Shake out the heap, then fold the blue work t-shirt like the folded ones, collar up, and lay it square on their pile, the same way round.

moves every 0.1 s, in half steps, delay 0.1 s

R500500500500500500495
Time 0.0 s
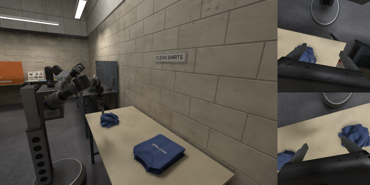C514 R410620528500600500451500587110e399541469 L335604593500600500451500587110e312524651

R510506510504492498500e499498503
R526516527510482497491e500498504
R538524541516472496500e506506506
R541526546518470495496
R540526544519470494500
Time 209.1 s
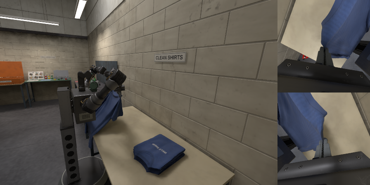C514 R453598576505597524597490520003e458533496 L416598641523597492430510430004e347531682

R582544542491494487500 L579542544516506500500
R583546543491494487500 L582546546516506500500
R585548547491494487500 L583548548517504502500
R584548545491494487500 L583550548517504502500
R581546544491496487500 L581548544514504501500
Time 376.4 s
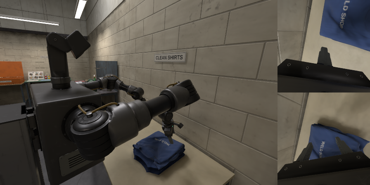C514 R560632447537589526475536410077e546537380 L523627500540586531432551447000e442542495

R515516528499466478500e503526501
R516516530496468477500e497528511
R514518529493470474497e493534513
R515520528491470471500e488532520
R515522528491472471500e488536520
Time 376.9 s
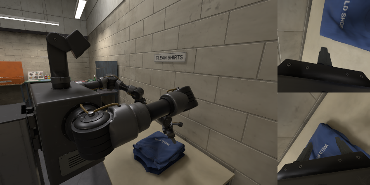C514 R563636454546582534509534406074e545544382 L523627500540586531432551447000e442542495

R517520532491472471500e490542515
R515524531491472471500e493548513
R516524530491472471500e492544511
R515526531491472471497e489540513
R514528533490470469500e488544511
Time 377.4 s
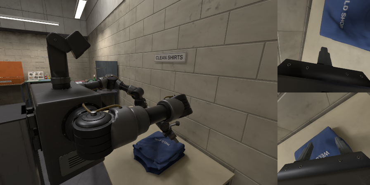C514 R568642462556573540538520410074e542554386 L523627500540586531432551447000e442542495

R514528533491470471500e491546505
R514530533491470471500e489544506
R513528532492474473500e488540507
R507520521494482481500e489530506
Re499512498
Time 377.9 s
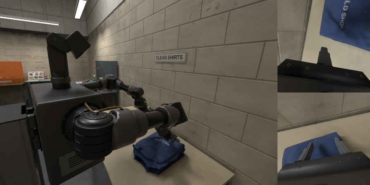C514 R571649470562563548561501421071e539564388 L523627500540586531432550447000e442542496

hold
hold
hold
hold
hold
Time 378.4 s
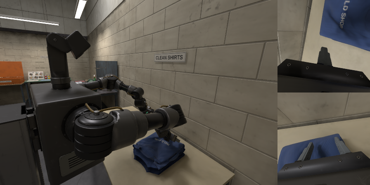C514 R571650470562562549562500422071e539565388 L523627500540586531432550446000e442542496

R502502499
hold
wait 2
R500514500e500518496
R500530500e498536492
R500542500e495542491
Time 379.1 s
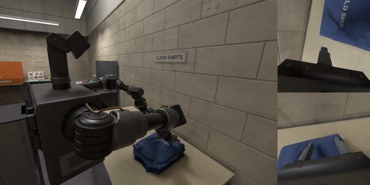C514 R571651470562562549562500422071e539568387 L523627500540586531432551446000e442542496

R500542500e488536502
R498542501e486532503
R498538501500500500497e486528503
R498524501e491518500
R499508498e496502502
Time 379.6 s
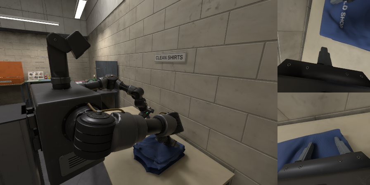C514 R571661470562562549562500421070e536576388 L523627500540586531432551446000e442542495

R499484498e509486495
R497464499e515472494
R495452496
R489450492
R470464475500500500503
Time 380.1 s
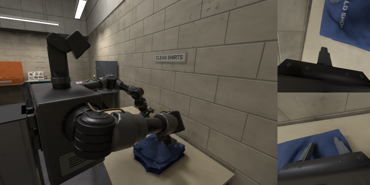C514 R571655470562562549562500422068e540570386 L523627500540586531432550446000e442542495

R452478462
R442494452
R444500456
R459514468
R477528483
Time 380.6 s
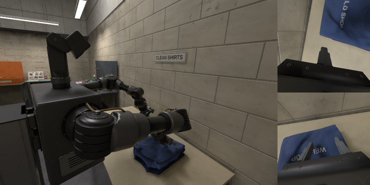C514 R559651460562562549562500422071e544568381 L523627500540586531432550447000e442542495

R492536493
R496538497
R499538498
R498536496500500500497e487518509
R499522498
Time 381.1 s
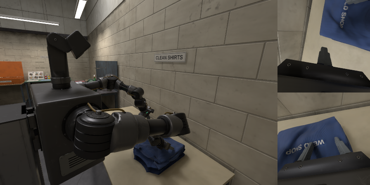C514 R557660459562562549562500422071e542573382 L523627500540586531432550446000e442542495

hold
hold
hold
hold
R499502498500500500503
hold
